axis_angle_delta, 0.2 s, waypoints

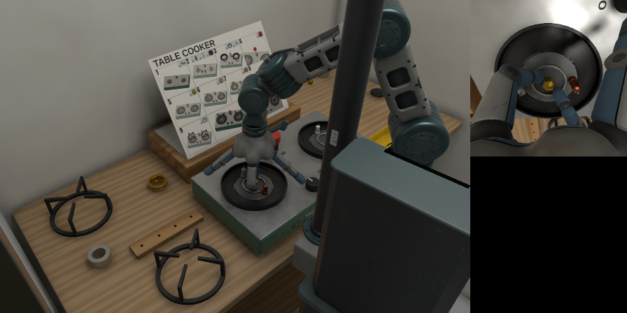R -9 407 103, 0 0 -100, -83 -55 0, 28, tips 0 -24 157, 123 0 139, 0 24 157, -123 0 139. Base. Camera -613 -91 832, 56 52 -64, 67 -74 -2

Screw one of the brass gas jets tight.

position: 0.0 -0.1 0.0; rotation: 0.00 0.00 1.00 16.7; gripper: 2.8; thumb: 0.0 0.0 0.0; index: 0.1 0.0 0.0; middle: 0.0 0.0 0.0; ring: 0.0 0.0 0.0
base: 0.0 0.0 0.0
